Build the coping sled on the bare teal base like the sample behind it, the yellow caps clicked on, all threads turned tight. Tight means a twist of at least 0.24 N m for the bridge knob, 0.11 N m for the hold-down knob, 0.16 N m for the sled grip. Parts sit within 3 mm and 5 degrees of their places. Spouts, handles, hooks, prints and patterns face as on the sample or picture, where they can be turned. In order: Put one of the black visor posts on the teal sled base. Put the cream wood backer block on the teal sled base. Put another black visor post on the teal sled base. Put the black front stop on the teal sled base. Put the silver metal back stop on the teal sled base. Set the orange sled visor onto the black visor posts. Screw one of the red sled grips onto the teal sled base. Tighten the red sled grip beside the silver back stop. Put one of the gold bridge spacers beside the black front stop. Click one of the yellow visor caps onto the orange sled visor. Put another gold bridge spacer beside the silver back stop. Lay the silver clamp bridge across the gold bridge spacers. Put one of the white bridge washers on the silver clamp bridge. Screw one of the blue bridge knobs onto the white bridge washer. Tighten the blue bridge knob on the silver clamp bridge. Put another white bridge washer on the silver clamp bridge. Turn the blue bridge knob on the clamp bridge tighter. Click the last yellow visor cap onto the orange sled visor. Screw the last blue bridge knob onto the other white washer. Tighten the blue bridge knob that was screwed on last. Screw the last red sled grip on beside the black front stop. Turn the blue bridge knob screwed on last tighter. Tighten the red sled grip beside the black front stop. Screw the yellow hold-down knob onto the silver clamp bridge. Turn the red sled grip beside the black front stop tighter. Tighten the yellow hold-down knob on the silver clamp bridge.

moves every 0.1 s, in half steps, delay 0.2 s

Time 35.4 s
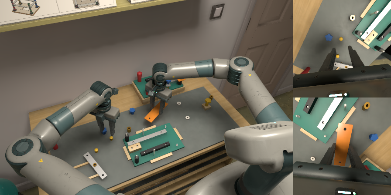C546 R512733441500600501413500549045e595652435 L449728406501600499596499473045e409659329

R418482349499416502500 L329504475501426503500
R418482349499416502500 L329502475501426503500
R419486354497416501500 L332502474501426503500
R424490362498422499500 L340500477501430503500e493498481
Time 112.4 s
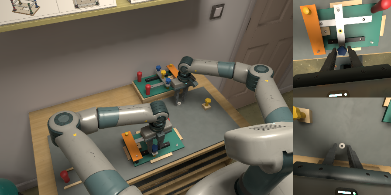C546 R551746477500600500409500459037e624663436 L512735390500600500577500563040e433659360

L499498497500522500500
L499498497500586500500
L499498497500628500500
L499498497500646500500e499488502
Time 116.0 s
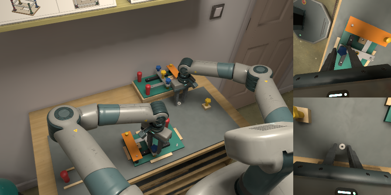C546 R551749477500600500409500459037e624664436 L512736390500600500409500541040e434653360

L499498497500348500500
R499502497500500500479 L501498498500348500500
L501498498500348500500
R499500497 L499498497500348500500e500508500
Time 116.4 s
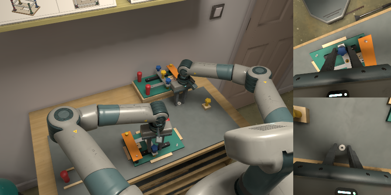C546 R551751477500600500409500459036e624665436 L512736390500600500405500469040e434653360

L499498497500348500500
L499500497500346500500
L499500497500346500500
L499500497500348500500e497506498
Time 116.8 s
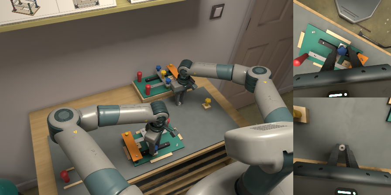C546 R551751477500600500409500459022e624665436 L512735390500600500461500408040e434655360

L499498497500348500500
L501498498500348500500
L501498498500348500500
L498498499502348501500
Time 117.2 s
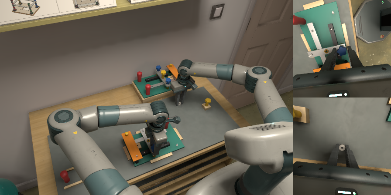C546 R551751477500600500409500459022e624665436 L512736390500600500553500415040e433656360

L498498499502348501500e497510498
L499498497500348500500
L501500498500348500500
L501500498500346500500e498510499
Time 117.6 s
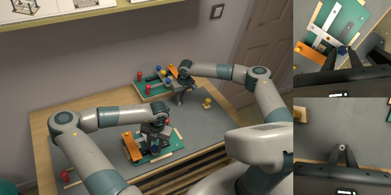C546 R551751477500600500409500459022e624665436 L512735390500600500597500474040e433658360

L501498498500346500500
L499498497502356501500
L499498497502396501500
L499498497500448500486
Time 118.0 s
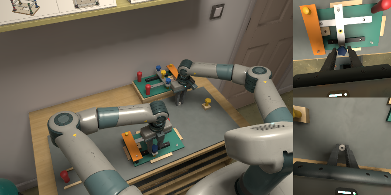C546 R551751477500600500409500459022e624665436 L512735390500600500577500564040e433660360

L501498498500522500500
L499500497500582500500e503490502
L501500498500624500500
L501500498500642500493
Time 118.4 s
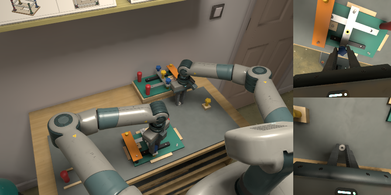C546 R551751477500600500409500459022e624665436 L512735390500600500573500568032e433660360

L501500498500646500504
L499500497500648500500
L499500497500648500500e502492501
L499500497500648500500
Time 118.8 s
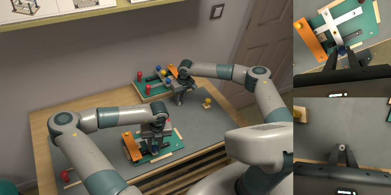C546 R551751477500600500409500459022e624665436 L512736390500600500600500495032e433658360

L499500497500648500500
L499500497500650500500
L499500497500650500500e502490501
L499500497500650500500
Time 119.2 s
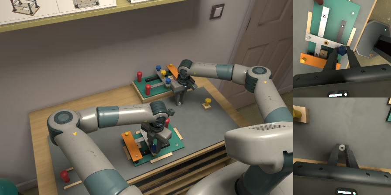C546 R551751477500600500409500459022e624665436 L512736390500600500564500423032e433657360

L499500497500648500500
L499500497500648500500
L499500497500648500500
L499500497500648500500e503492502
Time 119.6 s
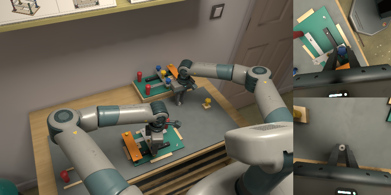C546 R551751477500600500409500459022e624665436 L512736390500600500486500401032e433655360

L499500497500648500500
L499500497500650500500
L499500497500650500500
L499500497500650500500e502494501
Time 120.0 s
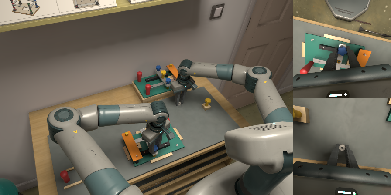C546 R551751477500600500409500459022e624665436 L512736390500600500417500444032e434654360

L499500497500644500500
L499500497500622500500
L499500497500592500500
L499500497500558500500
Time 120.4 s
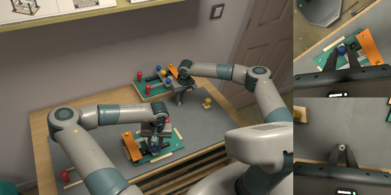C546 R551751477500600500409500459022e624665436 L512736390500600500401500517033e434653360

hold
hold
hold
hold
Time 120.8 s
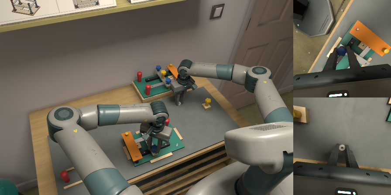C546 R551751477500600500409500459022e624665436 L511736389500600500408500539031e434653360

hold
R497482493 L503498499501504498510
R490462486 L503494499501504498509
R465440461 L503480499
R437432432 L500460500
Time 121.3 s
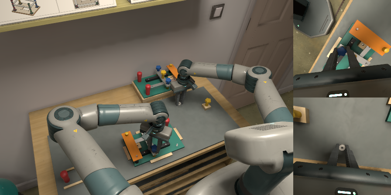C546 R551750476500600500409500459022e624665436 L511736389500600500408500540031e434653360

R412434404 L488422500503500499500
R396440387e434468503 L465404499502496501500e479434470
R391448380500500500500e423472501 L423428501500490500500
R387450379e411472498 L385472506500484500491
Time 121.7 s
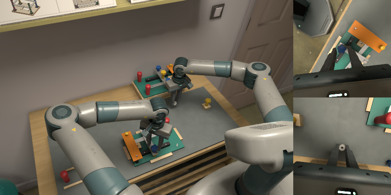C546 R538739464500600500409500459022e618659437 L510726390500600500408500540040e432647358

R387452379e402474495 L358516508500480500500
R385452378 L346544507500478500500
R388454377 L345554506500478500500
R390454379 L345558506500478500500
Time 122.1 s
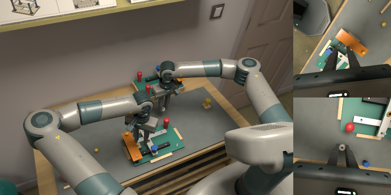C546 R520732445500600500409500459022e604654436 L490725391500600500405500531031e420646345

R394468383 L348558506499478502500
R405484393 L346560507501478503500e455536422
R434510425 L349558507501478503500e464528430
R465530459 L356554506501480503500
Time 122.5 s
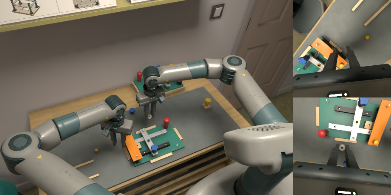C546 R504726428500600500409501459022e590651434 L468734393501600500402501521031e411652333

R491534485 L385544506502482501500
L419530505
L454516502502492501500
hold
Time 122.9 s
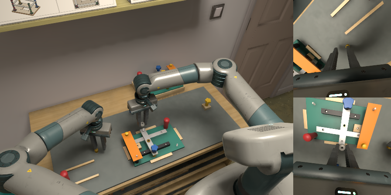C546 R497730421500600500409500459022e581653432 L444743394501600500400501509031e405657321

hold
L500498500
hold
hold
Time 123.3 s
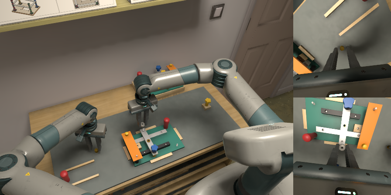C546 R497731421500600500409500459022e581653432 L441744394501600500400501507031e405657319

hold
hold
R504498500 L506496499
L507496500
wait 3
R504498498
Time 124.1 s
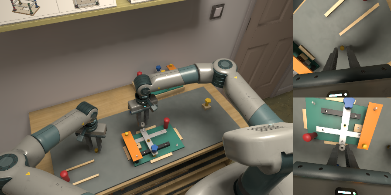C546 R497731421500600500409500459022e581653432 L442744395500600500400500507031e405657320

hold
R505500496 L502502501
R509506486 L500512500
R512514481 L500524500499500502500
R510522485 L500528500
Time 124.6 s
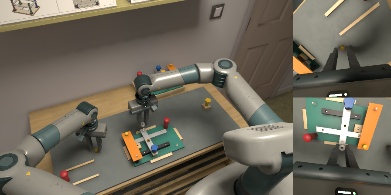C546 R498731421500600500409500459022e582654432 L442745395500600500400500507031e405658320

R506526490 L502526501
R505528496 L503518499
R504530498 L503512499
R503530499
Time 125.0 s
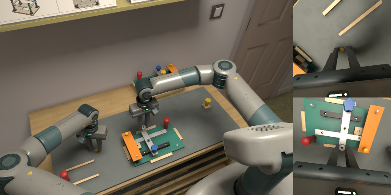C546 R499735419500600500409500459022e582656432 L441749395500600500400500507031e405660321

R503524499 L503502499500500500469
R503516499
L503500499
hold
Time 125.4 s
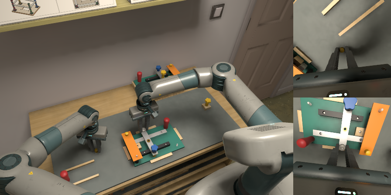C546 R499739419500600500409500459022e582658432 L441750395500600500400500507016e406661321

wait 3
R503500499
R503494499
R501490498
R501486498
R501490498
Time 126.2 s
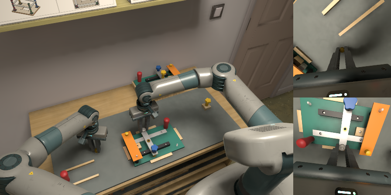C546 R499739419500600500409500459022e582658432 L441750395500600500400500507016e406661321

R501500498
R501508498
R503512499
R503510499
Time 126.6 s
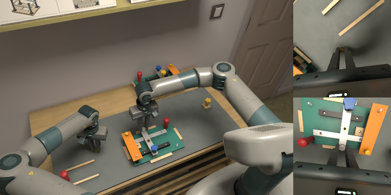C546 R498738419500600500409500459022e582658432 L441750395500600500400500507016e406661321

hold
hold
hold
hold
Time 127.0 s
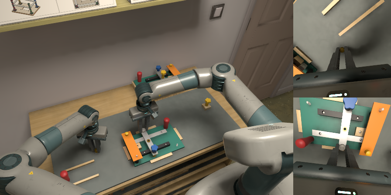C546 R498740419500600500409500459022e582659432 L441750395500600500400500507016e406661321

R503500499
R503502499 L503496499
R501504498 L507482497
R501502498500500500510 L515462495
R501498498500500500508 L550438489
R503494499 L587424482
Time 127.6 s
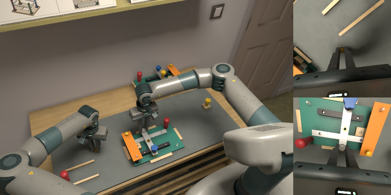C546 R498740419500600500409500459022e581659432 L442749395500600500400500507016e405660321

R503480499 L624424472e515460536
R499468509500496500500 L643430467e523458550
R485470543500484500500 L651436463
R467482583500468500517 L656438463
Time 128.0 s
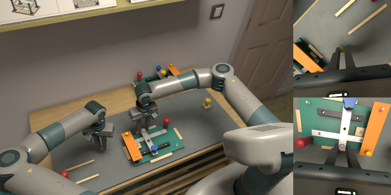C546 R498739419500600500409500459030e581658432 L455738392500600500400500507016e407653325

R451498618500456500500 L653442464
R445510633502448501500 L645450466
R445518636502448501500 L611474473
R447520630502450501500 L576500481
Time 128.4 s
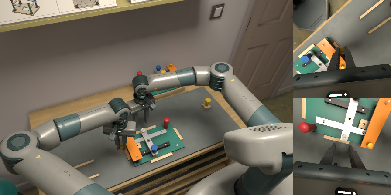C546 R493737432501600499417500444047e576659430 L480728386499600500400499507016e414648337

R456516607502458501500 L540512490
R467510579503468502500 L518512495
R483506546
L504500498
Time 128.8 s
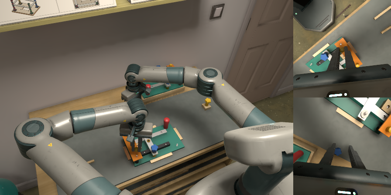C546 R484740452501600499435499424047e563663424 L492727383500600500400500507016e419648343

hold
hold
hold
R503498499500500500500
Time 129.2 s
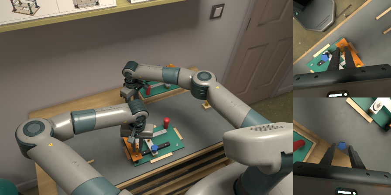C546 R483740457500600500439500420047e561663423 L492728383500600500400500507016e419648343

hold
hold
hold
L500504488
L500510481
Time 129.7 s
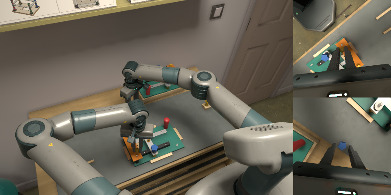C546 R483740457500600500440500420047e561663423 L492728383500600500400500507016e419648343

L501518479
L501524487e497512498
L502528494
L501530498
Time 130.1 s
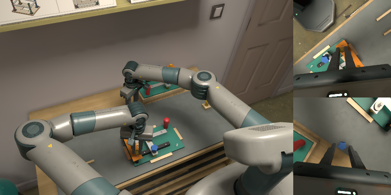C546 R483740457500600500440500420047e561663423 L492730381500600500400500507016e418650342

L503530499
L503528499
L503526499
L503530499
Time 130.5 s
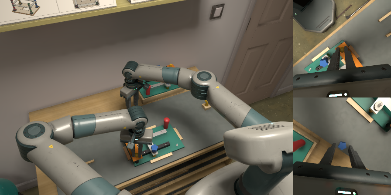C546 R483740457500600500439500420047e561663423 L492735381500600500400500507016e418652343

L501532498
hold
L501530498
L501530498500500500500
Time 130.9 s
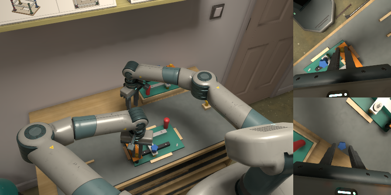C546 R483740456500600500440500420047e561663423 L492735381499600500400499507016e418653343

hold
hold
hold
R499512502 L501518498
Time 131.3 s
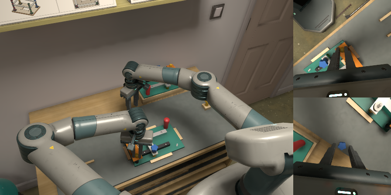C546 R483740457500600500440500420047e560663423 L492735381500600500400499508016e418653343

R496526502500498500500 L503506499
R497536501 L503500499
R500536500 L503494499
R504526498
